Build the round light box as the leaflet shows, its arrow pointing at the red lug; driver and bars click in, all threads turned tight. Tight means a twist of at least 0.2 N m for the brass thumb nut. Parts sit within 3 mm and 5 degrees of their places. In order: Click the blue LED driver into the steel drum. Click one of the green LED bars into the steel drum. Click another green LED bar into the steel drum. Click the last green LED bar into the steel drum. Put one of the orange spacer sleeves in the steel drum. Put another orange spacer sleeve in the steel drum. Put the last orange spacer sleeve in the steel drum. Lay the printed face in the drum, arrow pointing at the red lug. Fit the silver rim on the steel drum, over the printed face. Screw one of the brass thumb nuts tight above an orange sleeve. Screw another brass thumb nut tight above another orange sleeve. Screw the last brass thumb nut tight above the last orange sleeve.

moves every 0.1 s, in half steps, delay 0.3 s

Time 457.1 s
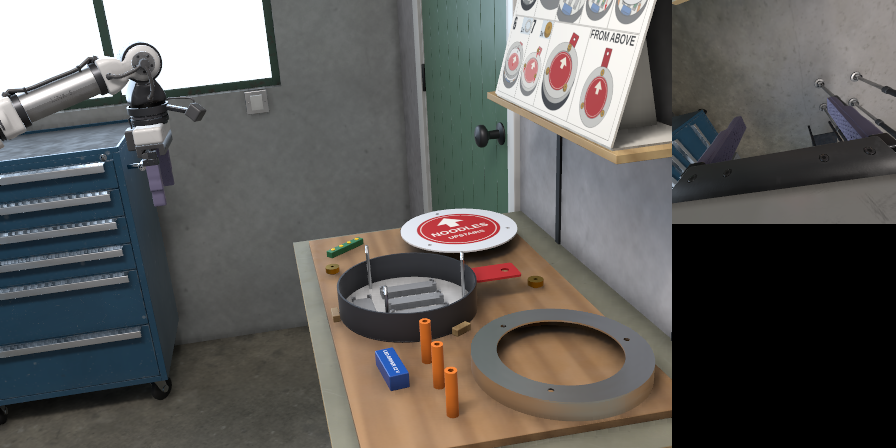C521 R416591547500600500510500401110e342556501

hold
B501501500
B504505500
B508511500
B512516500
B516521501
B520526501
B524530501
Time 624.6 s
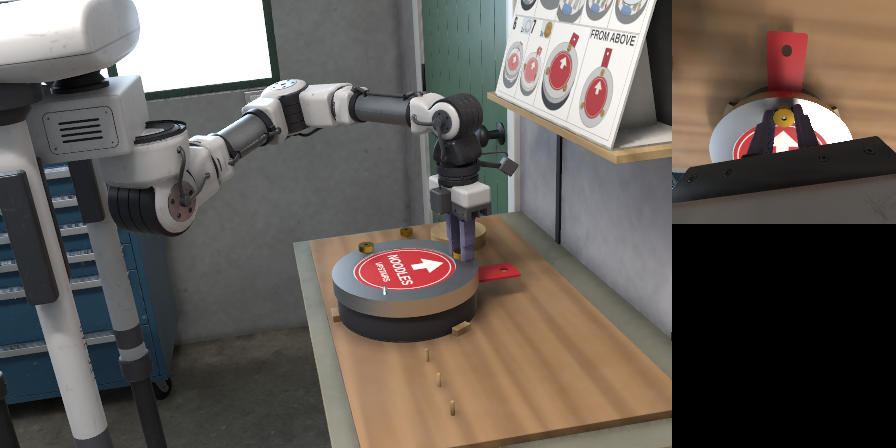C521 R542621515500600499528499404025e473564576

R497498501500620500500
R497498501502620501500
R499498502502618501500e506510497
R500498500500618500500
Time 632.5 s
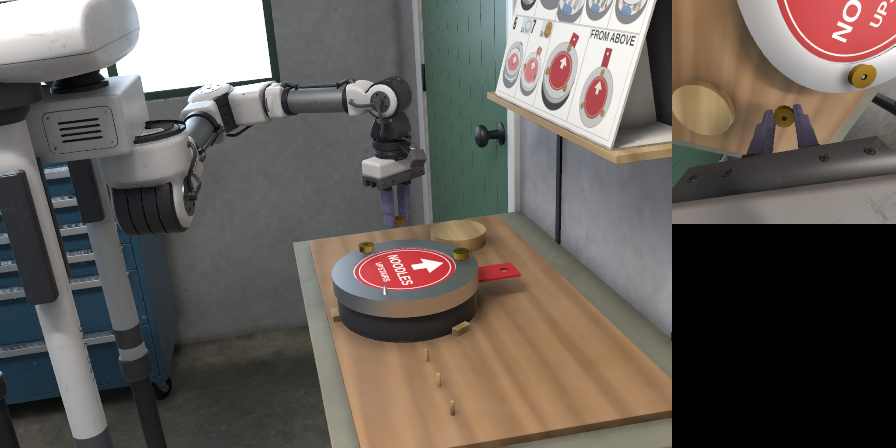C521 R518617549499600500428500431025e436564589

R485488407498390499500e536446476
R483488406498390499500e537440470
R484490404498390499500e543438464
R484490404498390499500e545434456
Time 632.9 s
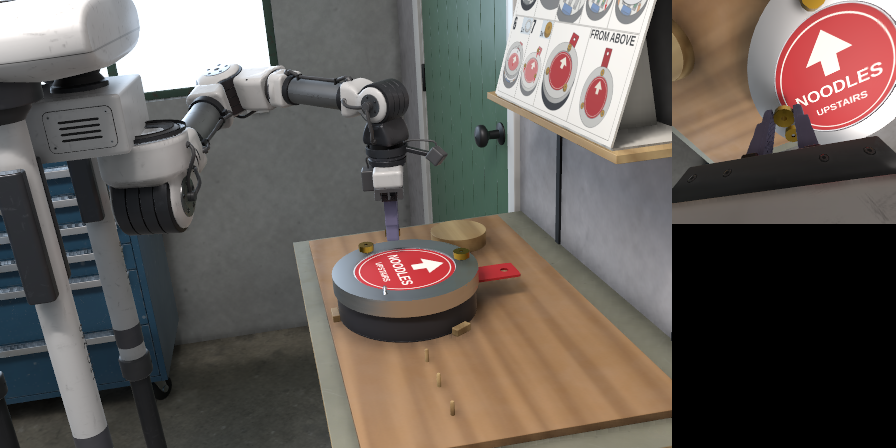C521 R515615529500600500500500400025e443554586

R485488407497392501500e547440453
R486488410497396501500e559486468
R487490415498402499500e573540488
R491492433498422499500e569558495
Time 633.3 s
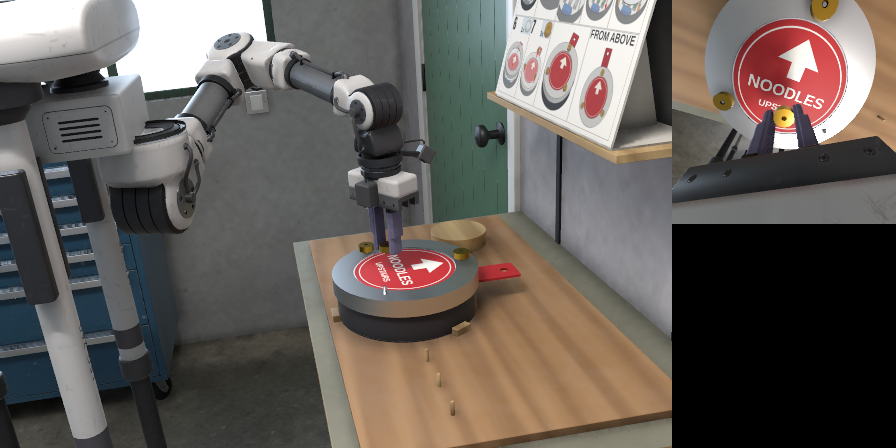C521 R511613509501600500572500431025e452541579

R493494455498446499500e546532491
R495498477500472500500e522510494
R498500492500490500500e506500497
hold
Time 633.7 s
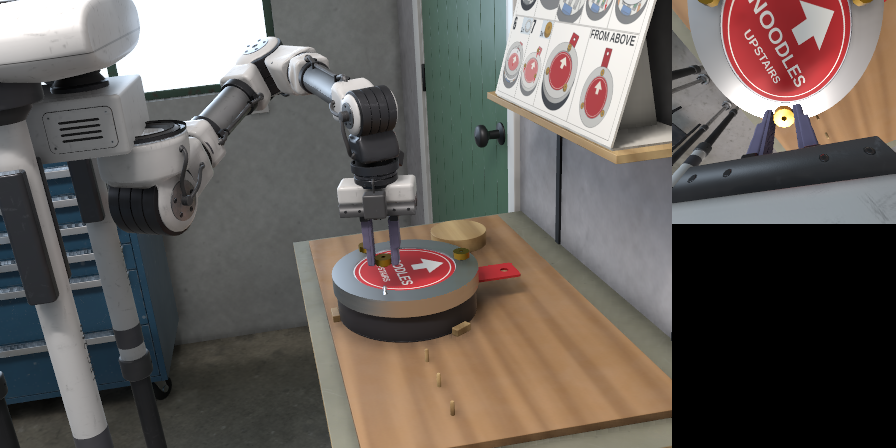C521 R508611493501600500599499487025e465544574

hold
R501512498
R500524496
R500530496
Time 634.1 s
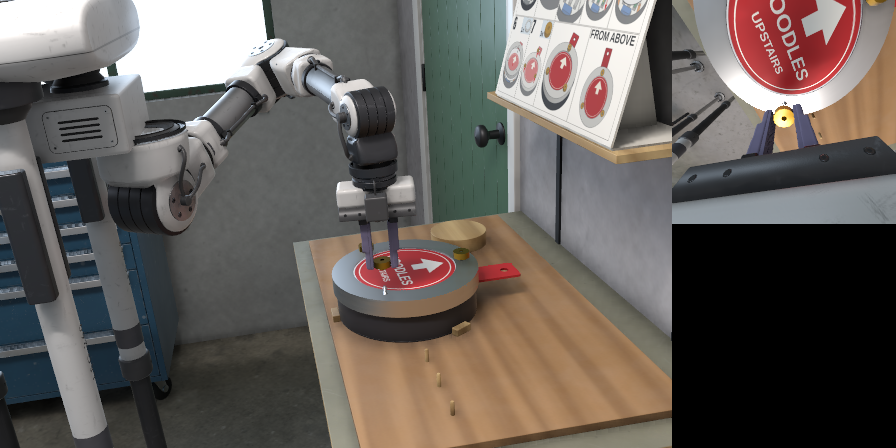C521 R508611491501600500600499495025e468545573

R499528497501500503500
R500522500
R502516501500500500500
R502510501
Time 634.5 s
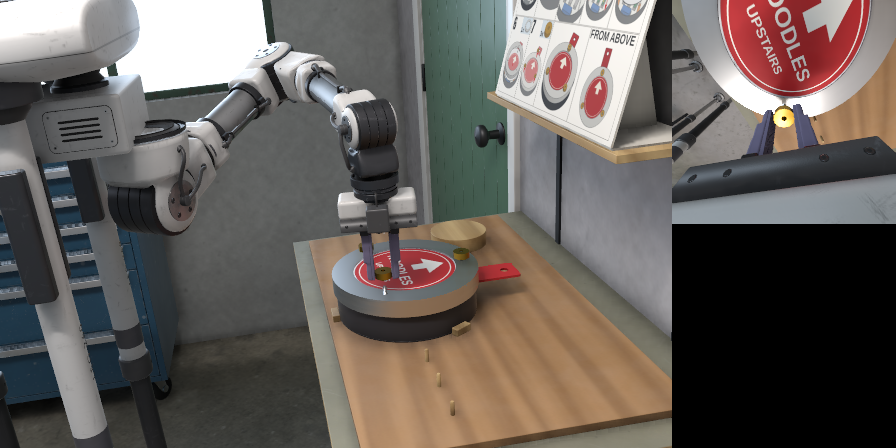C521 R508616491500600500600500495025e470546573

R500506500
R500504500
hold
hold
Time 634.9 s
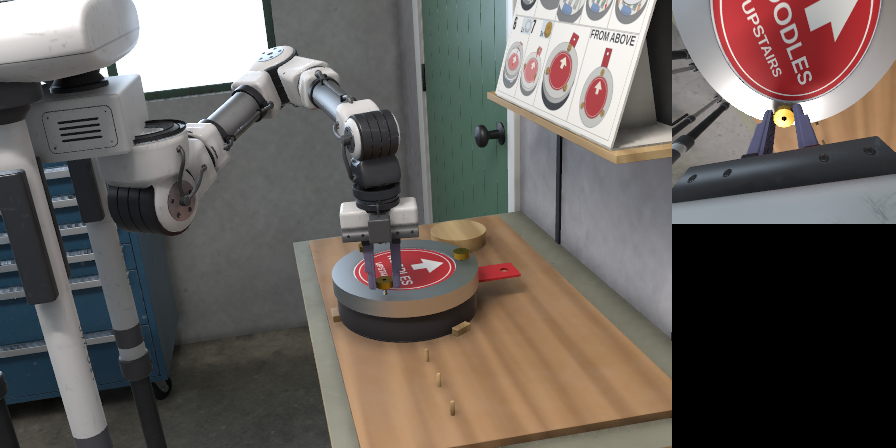C521 R508619491500600500600500495025e471548572

hold
R500504500
R500510500500508500500
R500508500500550500500e504518505
R500504500500594500500e505528507
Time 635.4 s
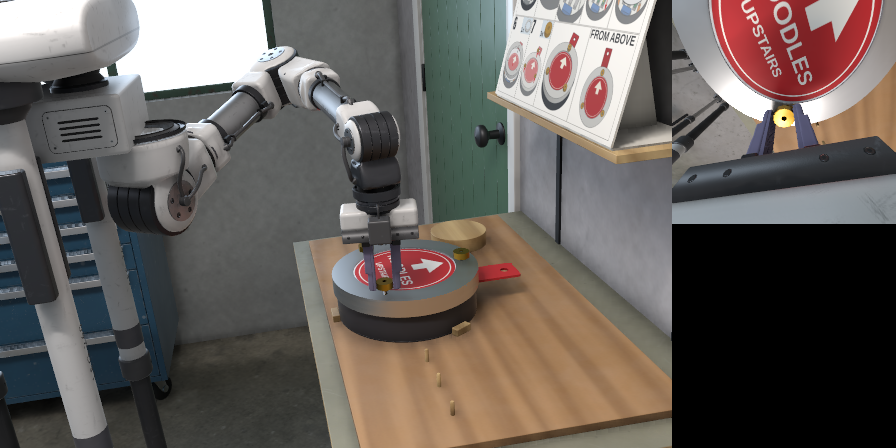C521 R508619491500600500600500495025e471548573

R500504500500616500500
R499504502500622500500
R497504501500624500500e508540507
R497504501500624500500
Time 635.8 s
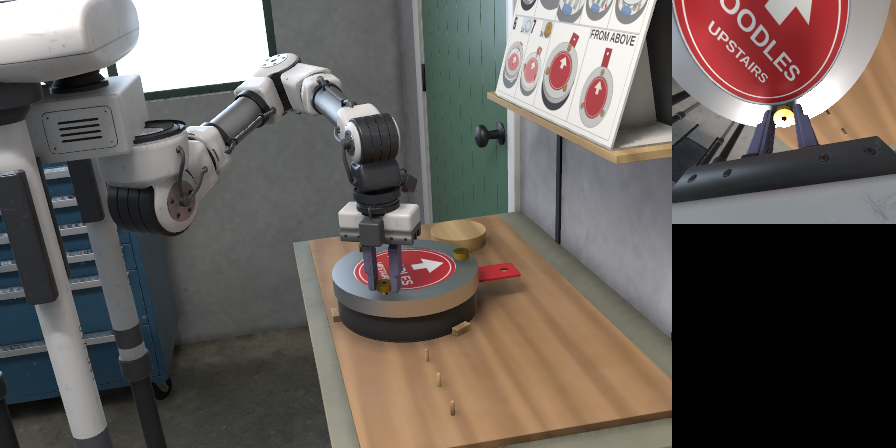C521 R508620490500600500588500452025e472552573

R497504501500622500500
R498504504502622501500e508536502
R498504504502624501500
R498504504502624501500e505530503
